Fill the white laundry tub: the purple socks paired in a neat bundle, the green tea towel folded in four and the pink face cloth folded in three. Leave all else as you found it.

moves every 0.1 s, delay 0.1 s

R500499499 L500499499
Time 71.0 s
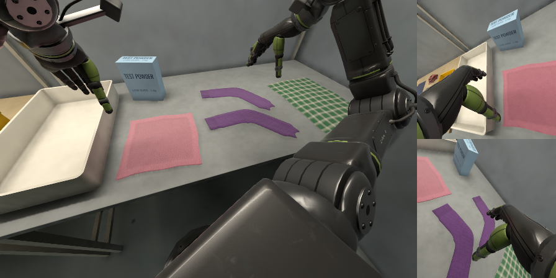C549 R547549371500600500439500579096t515488623i521606624m504606625r487607622l472604602e602551316 L432549327500600499563500422096t515512623i521394624m504394625r487393622l472396602e400525251 E462549

R500497499 L500497499
R500492498e500494500 L499493498e501494501
R499486498e501488499 L499487498e500487500
R499481499e501482499 L499481498e500482501
R500477499e500479500 L500477499e501478501
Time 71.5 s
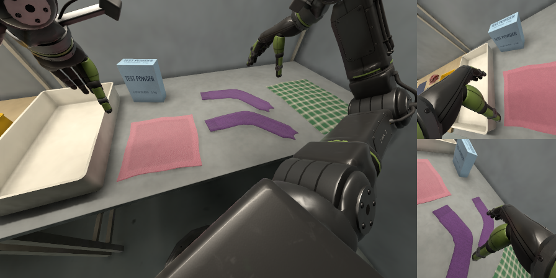C549 R547548371500600500439500579096t515488623i521606624m504606625r487607622l472604602e602552316 L432548326500600499563500422096t515512623i521394624m504394625r487393622l472396602e400526251 E462549

R500472499e499477501 L500473499e503475501
R500473498e499477501 L500473499e503477501
R500478498e500480500 L500478498e501480501
R499480498e501481499 L500480498e500480501
R499477499e500479500 L500478498e501478501
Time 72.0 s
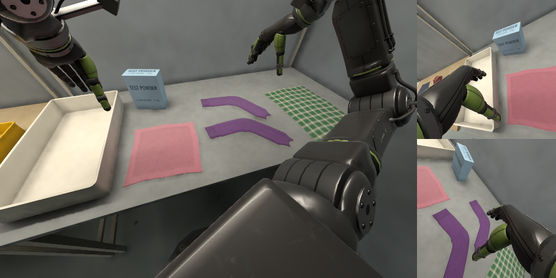C549 R547547371500600500439500579096t515488623i521606624m504606625r487607622l472604602e601551316 L432547326500600499563499422096t515512623i521394624m504394625r487393622l472396602e401525251 E462549

R500476499e500479500 L500477499e501478501
R500477498e500479499 L500478499e501478501
R500477498e501479499 L500477498e501478501
R500478498e500479499 L500478498e501478500
R500479498e500481500 L499479498e501480501
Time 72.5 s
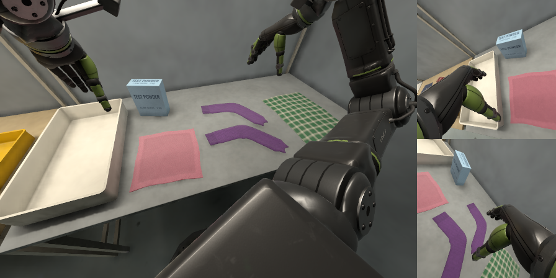C549 R547547371500600500439500579096t515488623i521606624m504606625r487607622l472604602e601552316 L432547326500600499563499422096t515512623i521394624m504394625r487393622l472396602e401525251 E462549

R499479498e500481500 L499479498e501481501
R499479499e500481500 L500480498e501481501
R500480499e500481499 L500481498e501481501
R500480498e501482499 L500481498e501481501
R500484498e501484498 L500483498e500482501
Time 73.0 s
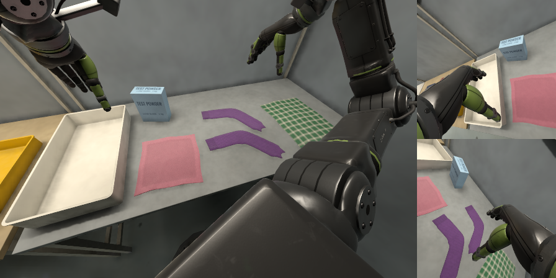C549 R547547371500600500439500579096t515488623i521606624m504606625r487607622l472604602e601551316 L432547326500600499563499422096t515512623i521394624m504394625r487393622l472396602e401525251 E462549

R500489498e502488497 L500488498e499487501
R500494498 Le500494501
hold
hold
hold
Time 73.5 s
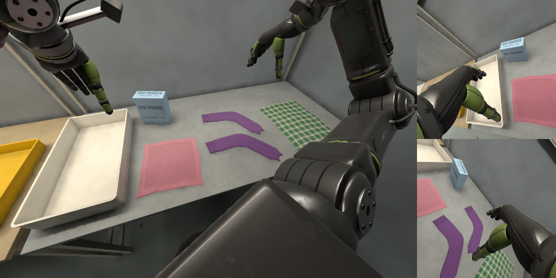C549 R547549371500600500439500579096t515488623i521606624m504606625r487607622l472604602e602551315 L432549326500600499563499422096t515512623i521394624m504394625r487393622l472396602e400525251 E462549

hold
hold
B501496497
B502488492
B504479486
B506470481
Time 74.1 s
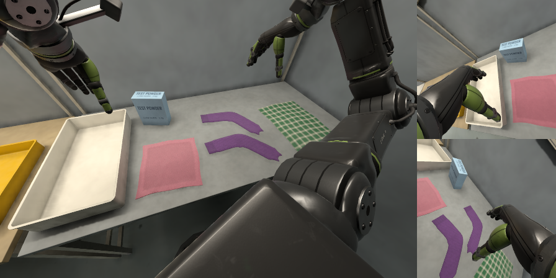C549 R548548371500600500438500579096t515488623i521606624m504606625r487607622l472604602e603551317 L432549327500600500563500422096t515512623i521394624m504394625r487393622l472396602e402525252 E462549

B507463476
B508457472
B509453469
B509449466
B509447465
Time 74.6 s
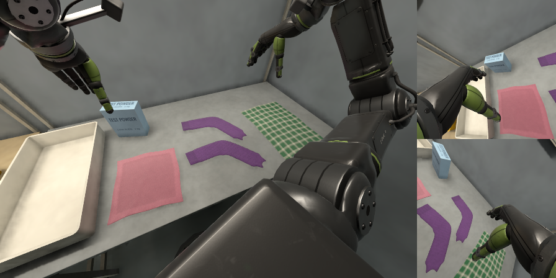C549 R548549371500600500439500579096t515488623i521606624m504606625r487607622l472604602e602551315 L433549327500600499563499422096t515512623i521394624m504394625r487393622l472396602e401525251 E462549

B510446464
B510446465
B509448466
B508452468
B508457471
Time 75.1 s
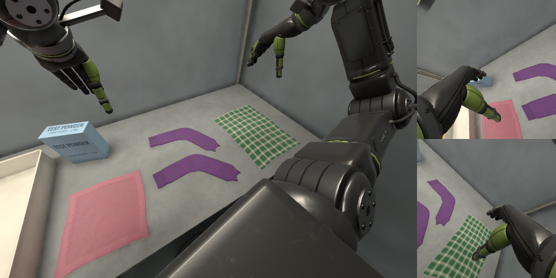C549 R547549371499600500439500579096t515488623i521606624m504606625r487607622l472604602e602551315 L432549326500600499563499422096t515512623i521394624m504394625r487393622l472396602e400525250 E462549

B507463476
B506469480
B504477485
B503485490
hold
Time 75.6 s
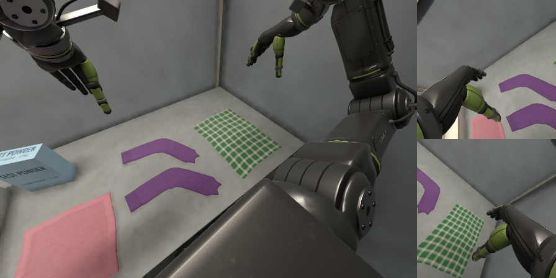C549 R547549370499600500439500579096t515488623i521606624m504606625r487607622l472604602e601551315 L432549326500600499563499422096t515512623i521394624m504394625r487393622l472396602e399525249 E462549

hold
hold
hold
hold
hold
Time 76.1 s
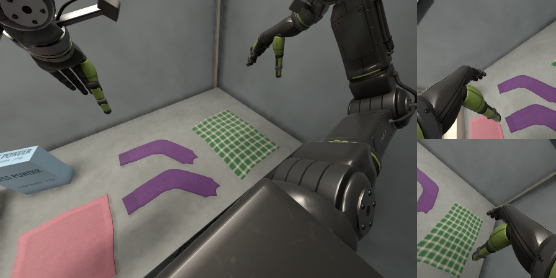C549 R547548371500600500438500579096t515488623i521606624m504606625r487607622l472604602e603551316 L432549326500600499563499422096t515512623i521394624m504394625r487393622l472396602e401525251 E462549

hold
hold
hold
hold
E501500
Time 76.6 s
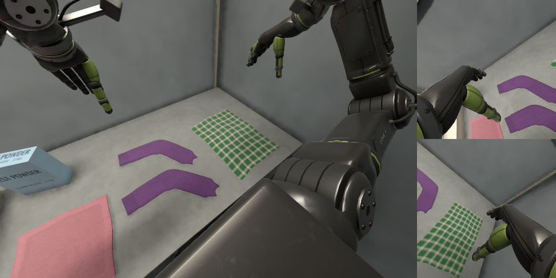C549 R547549371500600500439500579096t515488623i521606624m504606625r487607622l472604602e602551315 L432549326500600499563500422096t515512623i521394624m504394625r487393622l472396602e400525251 E462549

E515500
E543500
E577500
E606499
E624499
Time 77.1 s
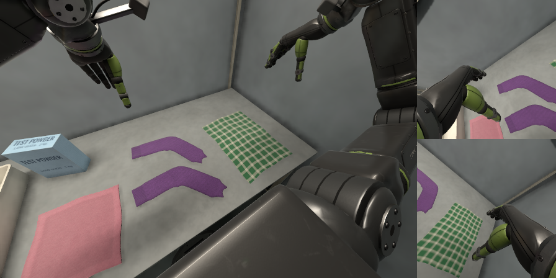C549 R568549362500600500451500587096t515488623i521606624m504606625r487607622l472604602e614551299 L448549335500600499550500414096t515512623i521394624m504394625r487393622l472396602e405525266 E470549

E626499
E613500
E585500
hold
R499499499
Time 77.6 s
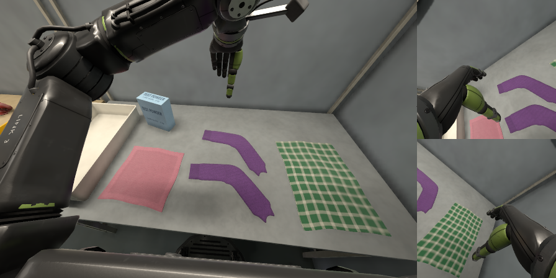C549 R633549298500600500511500599096t515488623i521606624m504606625r487607622l472604602e633551220 L519549346499600500490500400096t515512623i521394624m504394625r487393622l472396602e444525314 E506549

hold
hold
hold
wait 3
R499500498
R500502498499500501500
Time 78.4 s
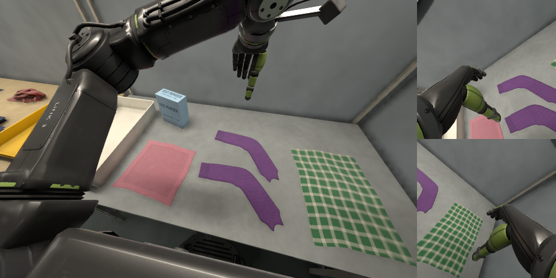C549 R638549287499600500519500598096t515488623i521606624m504606625r487607622l472604602e632551209 L528549344499600500483500401096t515512623i521394624m504394625r487393622l472396602e451525318 E510549

R501504497499499501500
R502507496498498501500
R502510495498498502500
R503513494497498503500
R503516494497497504500e499510499 Le503500500
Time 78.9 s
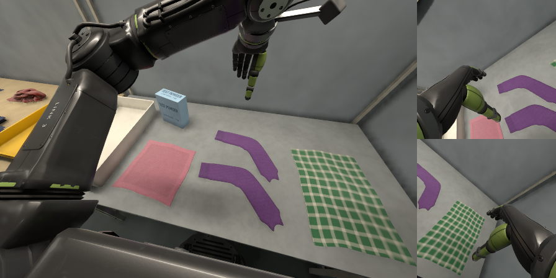C549 R639553286497600497517503599096t515488623i521606624m504606625r487607622l472604602e632553208 L528549344499600500483500401096t515512623i521394624m504394625r487393622l472396602e451525318 E510549

R503519494497496505500e499513499
R502521494497495505500e499512500
R501524494496494506500e498515498
R500526495496493507500e498515499
R498529496497492507500e498517501
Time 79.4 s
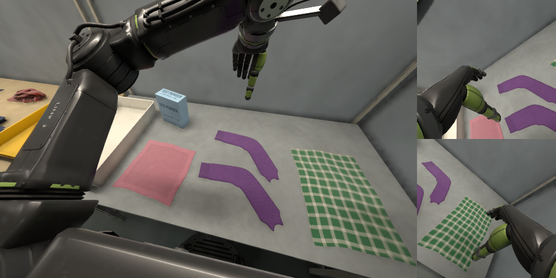C549 R641564283488599490507511599096t515488623i521606624m504606625r487607622l472604602e631560207 L528549344499600500483500401096t515512623i521394624m504394625r487393622l472396602e451525319 E510549

R495531498497491508500e498518504
R492532500497489509500e497520505
R489533502498488509500e497520507
R486534504499487509500e496522509
R483534507500485509500e496521513
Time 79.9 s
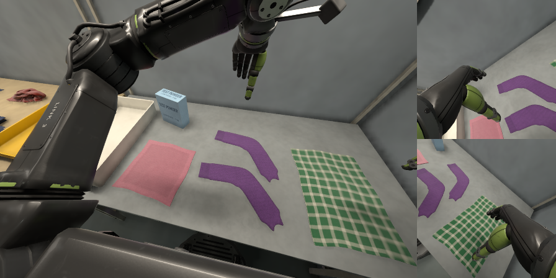C549 R637582282475595481486516598096t515488623i521606624m504606625r487607622l472604602e630570209 L528549344499600500483500401096t515512623i521394624m504394625r487393622l472396602e451525318 E510549

R479533511501483509500e495522516
R476533514502482508500e495521520
R473532517503480507500e494521522
R471531520505478506500e493520526
R469529523507477505500e492519529
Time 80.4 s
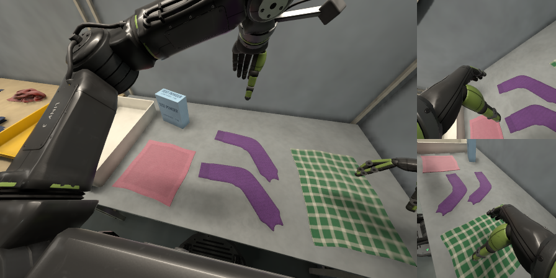C549 R625601289468591473452509587096t515488623i521606624m504606625r487607622l472604602e627582219 L528549344499600500483500401096t515512623i521394624m504394625r487393622l472396602e451525318 E510549

R466526526509476504500e491516531
R464523527510475503500e490513534
R462519528511474502500e490510536
R462515528511474501500e490506536
R462511527511474501500e489502537
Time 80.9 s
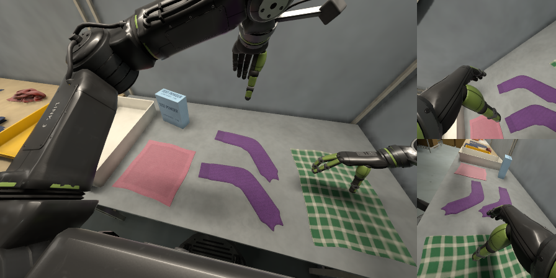C549 R607616304475593474417493555096t515488623i521606624m504606625r487607622l472604602e622590236 L528549344499600500483500401096t515512623i521394624m504394625r487393622l472396602e451525318 E510549

R463508525511475500500e488500536
R464506523511476499500e488498534
R467503522510477498500e489493533
R470500520509478498500e489490532
R473499518509479497500e489490529
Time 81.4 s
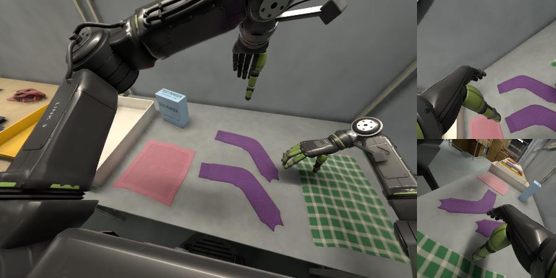C549 R588621319486598483401487508096t515488623i521606624m504606625r487607622l472604602e616589255 L528549344499600500483500401096t515512623i521394624m504394625r487393622l472396602e451525318 E510549

R476498515508480497500e489490526
R479497513507482497500e490489524
R482497512506485497500e491488520
R485497510506487497500e492489518
R487496508505489498500e493491515
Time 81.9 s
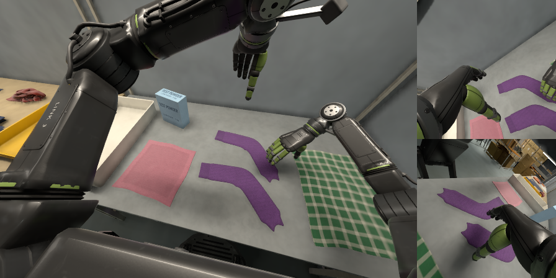C549 R576620328496600494404494471096t515488623i521606624m504606625r487607622l472604602e611583269 L528549344499600500483499401096t515512623i521394624m504394625r487393622l472396602e451525318 E510549

R490497506503491498500e494492512
R493497504503493498500e495493510
R495497503502495499500
R497498501
hold
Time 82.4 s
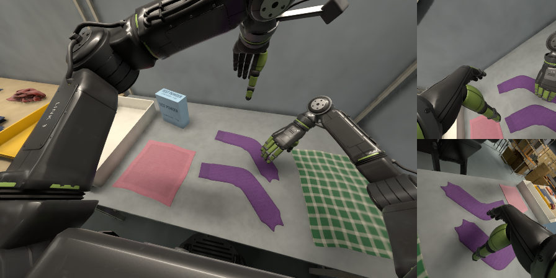C549 R572619332500600500410500456096t515488623i521606624m504606625r487607622l472604602e608579274 L529549344499600500483500401096t515512623i521394624m504394625r487393622l472396602e451525318 E510549

hold
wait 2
R498498498
R498497498
hold
hold
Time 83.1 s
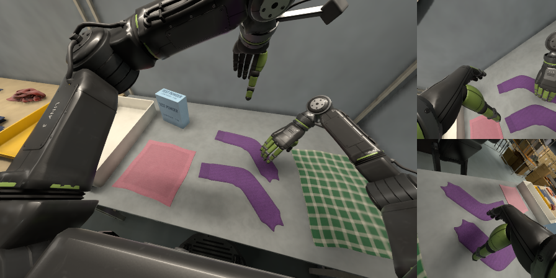C549 R572619331500600500410500456096t515488623i521606624m504606625r487607622l472604602e608579274 L529549344499600500483500401096t515512623i521394624m504394625r487393622l472396602e451525318 E510549

Rt500501500i500499500m500499500r500499500l500499500 L499500499t500499500i500501500m500501500r500501500l500501500
R498499499t500512501i500488501m500488500r500488500l500491505 L498506503500501500500t500489501i500512501m500512500r500512500l500509505e497499500
R498498499t500511501i500487501l500492504 L498514507500502500500i500513501l500508504e493499500
Rt500515501i500487501m500488500r500489500 L496523513500503500500t500485501i500513501m500512500r500512500e491508503
R498497499t500513500i500488500m500488500r500488500l501490504 L496532518500504500500t500487500i500512500m500512500r500512500l501510504e491519506
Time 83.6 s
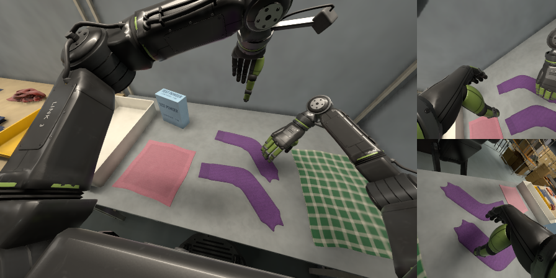C549 R572619332500600500410500456081t515498624i521594625m504596625r488596622l472596607e608579274 L528553346499600500481499402081t515502624i521406625m504405625r488404622l472404607e450525318 E510549

Rt500513500i500489500m500488500r500488500l500487502 L495539522500505499500t500487500i500511500m500512500r500512500l500513502e491527508
R498497499t500512500i500490500m500488500r500488500l500487501 L495541524500505499500t500488500i500510500m500512500r500512500l500513501e491532508
R498497499t500512500i500489500m500488500r500488500l500490500 L495541524501505499500t500488500i500511500m500512500r500512500l500510500
R498497499t500502500i500498500m500499500r500494500l500497499 L496542523501505500500t500497500i500502500m500501500r500506500l500503499
R498497499t501517497i500491498m500496499r500494500l500497500 L495542523500505500500t501483497i500510498m500504499r500506500l500503500
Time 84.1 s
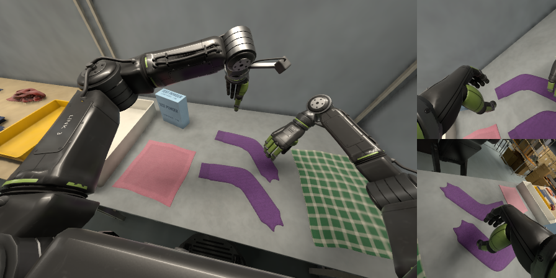C549 R571618331500600500410500456046t515517624i521577626m504578625r488578622l473579609e608579274 L526576359499600500472500404046t515483624i521423626m504422625r488422622l473421609e445539321 E510549

R498497499t500502500i500496500m500495500r500496500l500497500 L495542524500505499500t500498500i500504500m500505500r500504500l500503500
R498497499t500502500m500495500 L495542524500505499500t500498500m500505500
R497497499t500497501i500501501m500499500 L495542524501505500500t500502500m500500501
Rt500498500i500501500m500499500 L496542524501505500500t500502500m500501500e501521499
R498500499i500500499 L496542522500505499500e504521499
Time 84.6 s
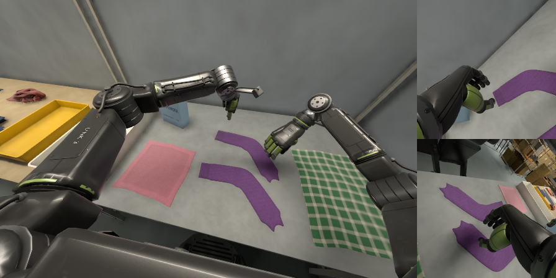C549 R571617331500600500410500456038t515521624i521573626m504575625r488573622l473576609e608579274 L524600373499600499462499407037t515478624i521427626m504425626r488427622l473424609e443553322 E510549

R499506498i500499500 L496543519500505499500e505523498
R499514499501500499500m500499500 L497544515501505499500e506525497
R499524499 L498545510501505500500e509524497
R499529499 L498541506500505500500
R499526499 L499530502
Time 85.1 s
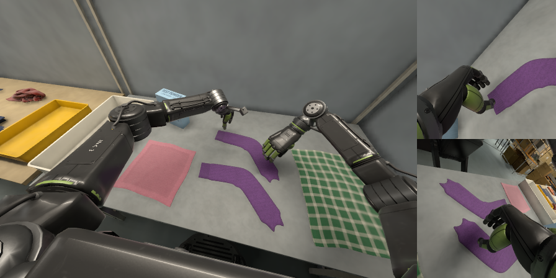C549 R571625331501600500410501456037t515520624i521572626m504573625r488573622l473576609e608581274 L523624382499600499453499412037t515479624i521427626m504427625r488427622l473424609e446565321 E510549

R499519499 L499520500501502499500
R499509498 L499509499
hold
R499499499
hold
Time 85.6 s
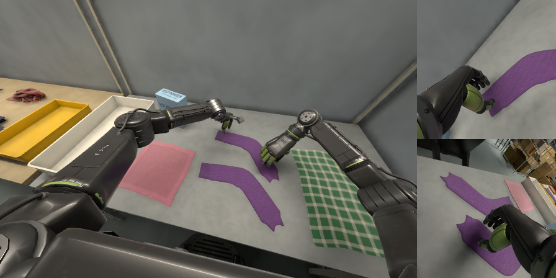C549 R571632331501600501410501456037t515520624i521572626m504573625r488573622l473576609e606584273 L523632382500600500451500413037t515479624i521427626m504427625r488427622l473424609e447571320 E510549

hold
hold
L499497499
L498497498
hold
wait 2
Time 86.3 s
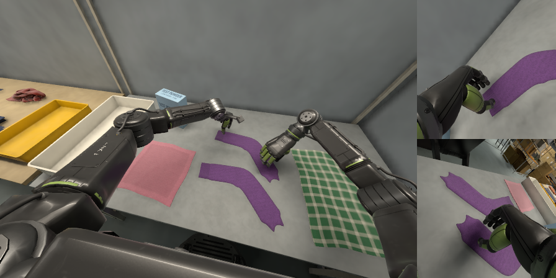C549 R570632331501600501410501456037t515520624i521572626m504573625r488573622l473576609e606584273 L523632382500600500451500413037t515479624i521427626m504427625r488427622l473424609e446570320 E510549

R499503499 L499504499
R499512499 L499512499
R498518499 L499518498
R498518499 L499519498
R499515499 L499517499499500500500
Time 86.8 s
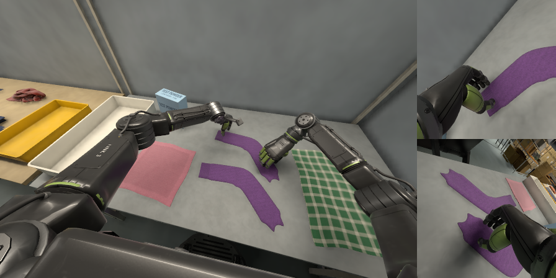C549 R570637331501600500410501456037t515520624i521572626m504573625r488573622l473576609e605586273 L523637382500600500451500413037t515479624i521427626m504427625r488427622l473424609e447573319 E510549

R499513499 L499513499
R499509499 L500509498500500500500
R499506498 L499506499
R499504499 L498504499
R499503499 L499503499
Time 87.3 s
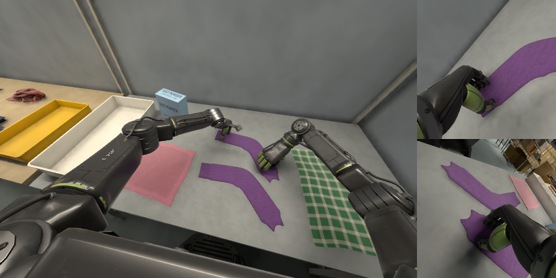C549 R570644331501600501410501456037t515520624i521572626m504573625r488573622l473576609e604589273 L523644382499600499451499413037t515479624i521427626m504427625r488427622l473424609e449577318 E510549

R500504499i500501500 L500503499
L499504499
R500503499
L499504498i500499500
Rt500501501m500501501
Ri500502501 Li500498500
Lt500499501
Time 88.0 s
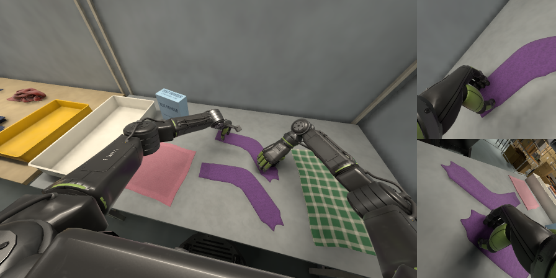C549 R570644332500600501410500456037t515520624i521572625m504572625r488573622l473576609e603589274 L523645382500600500451500413037t515480624i521428625m504428625r488427622l473424609e450577318 E510549

Rt500503500i501500500m500500501r500498500l500499500 Lt500500501i500499500m500500501r500501500l500501500
Rt500507500i500495500m500495500r500495500l500495500 Lt500496500i500504500m500504500r500505500l500505500
R499503499499501500500i500494500r500495500 L499504498500500500500t500495500
Rt500506500m500495500r500495500l500495500 Lt500494500m500505500r500505500l500505500
R500504499t500506500i500494500m500495500r500495500l500495500 Li500504500m500504500r500505500l500505500
Rt500507499i500494500m500495500r500495500l500495500 Lt500495500i500504500m500504500r500505500l500505500
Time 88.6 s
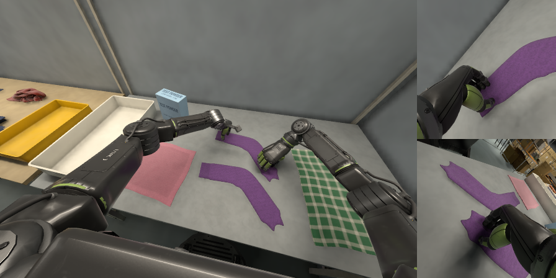C549 R570644332500600500410500456026t515526625i521567626m504567625r488567622l472570609e603589274 L523645382500600500451500413030t515477625i521431625m504432625r488432622l473430609e450578318 E510549

R500503499t500507499i500494500m500495500r500495500l500495500 Lt500494499i500504500m500504500r500505500l500505500
Rt500507499i500494499m500495500r500494500l500495500 Lt500494499i500504500m500504500r500505500l500505500
Ri500494500m500495500r500494500l500495500 Lt501494499i500504500m500504500r500505500l500505500
Rt500504500i500494500m500495500r500494500l500495500 Lt501496500i500504500m500504500r500505500l500505500
R500503498t500504500i500495500m500495500r500494500l500494500 Lt500496500i500504500m500504500r500505500l500505500
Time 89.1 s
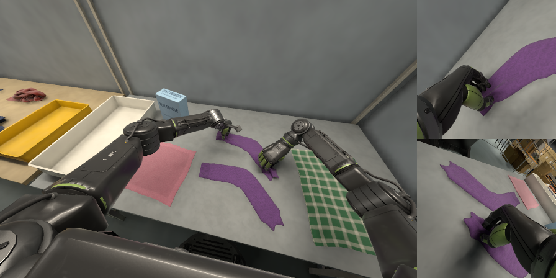C549 R570644332500600500410500456011t515534624i521559626m504560625r488559622l472562609e603589274 L523645382500600500451500413018t515471624i521437625m504438625r488440622l472438609e450578318 E510549

R500504498t500504500i500494500m500495500r500494500l500494500 L498504498i500504500m500504500r500505500l500506500
Rt500505500i500494500m500495500r500494500l500494500 Lt500496500i500504500m500504500r500505500l500506500
Rt500505500i500494500m500495500r500494500l500494500 Lt500496500i500504500m500504500r500506500l500506500
Rt500505500i500493498m500495500r500495500l501494500 L498505499t500495500i500504500m500504500r500506500l500506500
R501503499t500507500m500495500l501495500 Lt500495500i500505500m500504500r500506500l500506500
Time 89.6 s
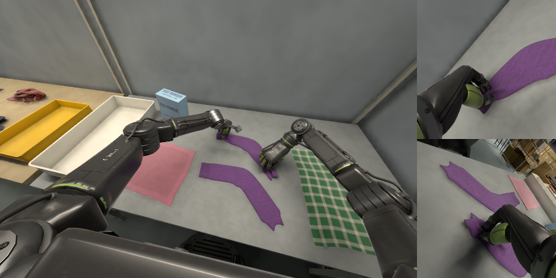C549 R570644332500600500410500456000t515538625i521552626m504553625r487550622l472553610e603589274 L523645382500600500451500413009t515467624i521443625m504444625r487448622l472446609e450578318 E510549

Rt500504500i500497499m500494500 Lt500495500i500505500m500504500
R501504499t502514495i499491497m500496498 Lt500494500i500505500m500504500
Rt504533485i498482492m501491495 L499504499t500498499i500505499m500505500
Rt507547473i496474487m501487492 Lt500499499i500506499m500505500
Rt508549470i496473485 Lm500506500
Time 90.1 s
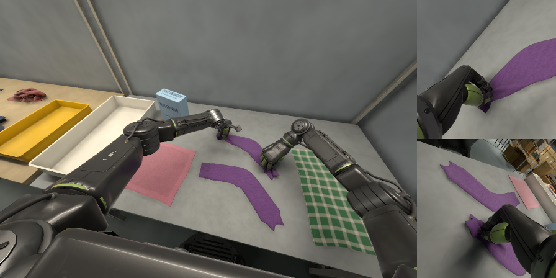C549 R570644332500600500410500456000t514538625i521550626m504550626r488547622l473549610e603589274 L523645383500600500451500413002t515466625i521448626m504449626r487453622l472452609e450577318 E510549

Lt501485496i500505498m500502498
Rm499486492 Lt503467487i499513494m501505496
L498504497500500500500t506453475i498521488m501509493
L498504498t506453473i496523487m501512493
R500503498 L499504498i495523487
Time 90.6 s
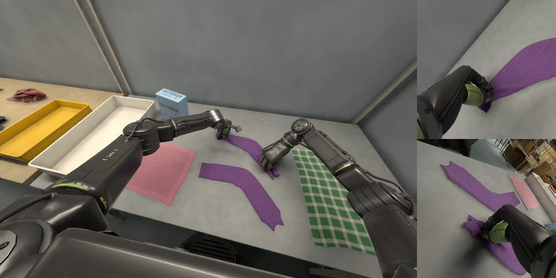C549 R570644332500600501410500456000t514540625i522550625m505551626r488547622l473549610e603589274 L523645382500600500450500413000t516464625i523449626m504448625r488453622l472452609e450578318 E510549

R499497495 L497498496i497525487
R497489492 L496490492
R495475487500499500500 L494476487
R494464480 L492463480t507454472i497527486m501515492
R494465472500498500500 L490464470500498501500
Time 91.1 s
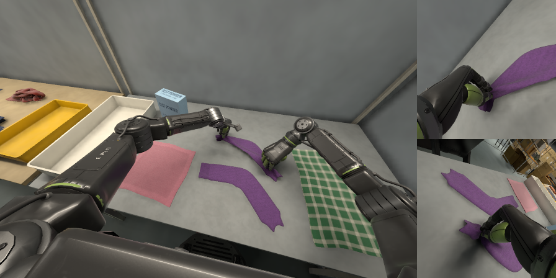C549 R569637327500600500410500456000t514541625i522549625m505551626r487547622l473549610e606588270 L521638377500600500451500413000t515463625i521448626m504448625r488453622l472452609e445576318 E510549

R496472466499496500500 L489472461500495501500e476488501
R498483463499494500500 L489483455500493500500t507453472i497527486e476494498
R499493462499492500500 L489493451499492500500m502512494e481501496
R497499461500492500500 L488500450499492500500i496529485e485506495
R495502461500493500500 L486504451499493501500m502512494e487508495
